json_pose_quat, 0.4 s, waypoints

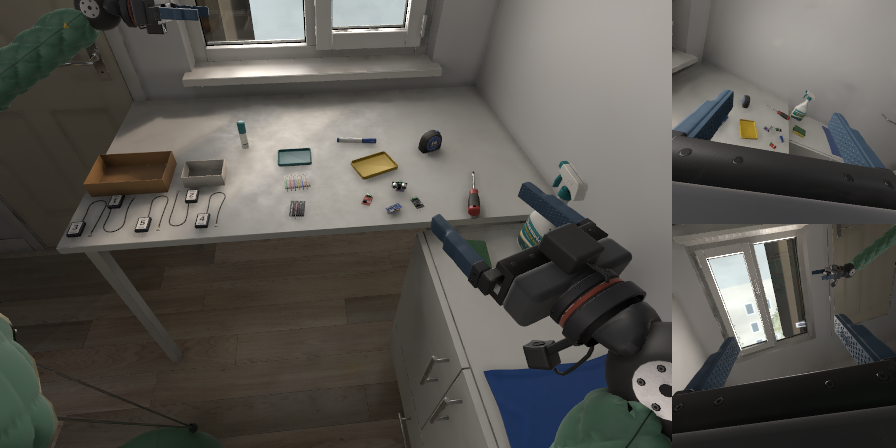R 634 -398 459, 41 91 -7, -91 41 -4, 110. L 765 369 459, 74 -67 -7, -64 -73 25, 110. Camera 310 -466 746, 50 45 -74, 68 -74 1
{"right": {"position": [0.634, -0.398, 0.459], "rotation": [0.580, -0.411, 0.606, 0.358], "gripper": 0.110}, "left": {"position": [0.765, 0.369, 0.459], "rotation": [0.325, 0.711, -0.175, 0.599], "gripper": 0.110}}

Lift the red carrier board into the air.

{"right": {"position": [0.686, -0.320, 0.413], "rotation": [0.655, -0.413, 0.573, 0.269]}, "left": {"position": [0.814, 0.278, 0.369], "rotation": [0.291, 0.753, -0.282, 0.519]}}
